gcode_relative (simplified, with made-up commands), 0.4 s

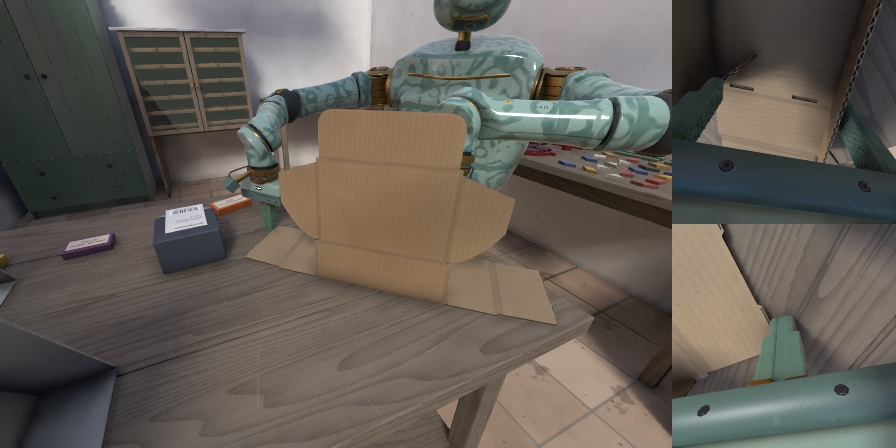R 629 -260 13, 0 -2 -100, 10 -99 2, 0. L 561 118 73, 17 2 -98, -97 -15 -17, 104. Base. Camera 1064 240 365, -72 -50 -48, -57 82 -1

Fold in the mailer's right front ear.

T1 G91 G1 X0.0 Y3.1 Z20.8
T2 G91 G1 X0.0 Y0.0 Z0.0 A0.0 B0.0 C0.0 S103.5
